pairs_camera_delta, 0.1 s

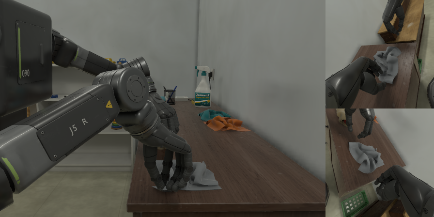R 0 150 534, -2 98 18, 77 -10 63, 0, tips 12 39 122, 24 56 127, 3 54 126, -13 56 122, -28 58 110. L -15 93 756, -2 98 19, -77 -13 63, 24, tips 15 -27 124, 21 -66 125, 4 -66 125, -12 -67 121, -28 -69 109. Base. Camera 1108, 1 -98 -18

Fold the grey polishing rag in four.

R: position x=+2 y=-1 z=+13 rotation rx=+0.0 ry=+2.9 rz=+0.6 grip=+34 thumb thumb_x=+1 thumb_y=-19 thumb_z=+1 index index_x=-1 index_y=+17 index_z=+1 middle middle_x=+0 middle_y=+13 middle_z=+0 ring ring_x=+1 ring_y=+13 ring_z=-1 little little_x=+1 little_y=+15 little_z=-1 | L: position x=+0 y=+0 z=+0 grip=-1 thumb thumb_x=+0 thumb_y=+0 thumb_z=+0 index index_x=+0 index_y=+0 index_z=+0 middle middle_x=+0 middle_y=+0 middle_z=+0 ring ring_x=+0 ring_y=+0 ring_z=+0 little little_x=+0 little_y=+0 little_z=+0 | base forward=+0 left=+0 turn_left=+0.0
